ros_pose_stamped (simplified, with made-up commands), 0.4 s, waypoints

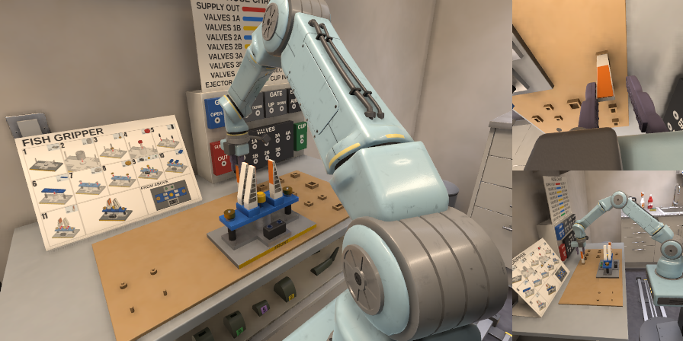R 632 -152 107, -1 0 -100, 100 0 -1, 33. Base. Camera -29 252 410, 76 -53 -37, -59 -80 -6
pose: {position: {x: 0.6318, y: -0.1520, z: 0.1066}, orientation: {x: -0.707, y: -0.707, z: 0.003, w: 0.002}}
gripper: {position: 0.0328}
base: {forward: 0.0000, left: 0.0000, turn_left: 0.000}

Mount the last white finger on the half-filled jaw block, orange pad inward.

pose: {position: {x: 0.6316, y: -0.1521, z: 0.1067}, orientation: {x: -0.707, y: -0.707, z: -0.001, w: 0.002}}
gripper: {position: 0.0118}
base: {forward: 0.0000, left: -0.0005, turn_left: 0.000}
